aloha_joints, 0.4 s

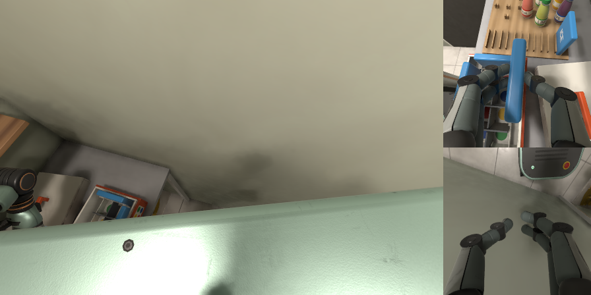R joints -43 0 109 0 -57 -90, 183 -236 854, 15 0 -99, -1 100 0, 12, tips 0 -15 146, 12 14 147, -12 14 147. L joints -26 60 92 49 -107 -108, 158 582 1021, -65 20 -73, 34 94 -5, 15, tips 0 16 144, 12 -16 146, -12 -17 146. Torso joints 945. Base. Camera 113 -3 1686, 44 -4 -90, -10 -100 0
[-0.447, 1.055, 1.605, 0.854, -1.866, -1.890, 0.12, 0.000, 0.016, 0.144, 0.012, -0.016, 0.146, -0.012, -0.017, 0.146, -0.757, 0.004, 1.909, 0.008, -1.003, -1.577, 0.09, 0.000, -0.015, 0.146, 0.012, 0.014, 0.147, -0.012, 0.014, 0.147, 0.945, 0.000, 0.000, 0.000]

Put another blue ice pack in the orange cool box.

[-0.416, 1.004, 1.557, 0.802, -1.858, -1.921, 0.01, 0.000, -0.013, 0.128, 0.012, 0.008, 0.134, -0.012, 0.008, 0.134, -0.757, 0.005, 1.909, 0.008, -1.003, -1.576, 0.09, 0.000, -0.015, 0.146, 0.012, 0.014, 0.147, -0.012, 0.014, 0.147, 0.945, 0.000, 0.000, 0.000]
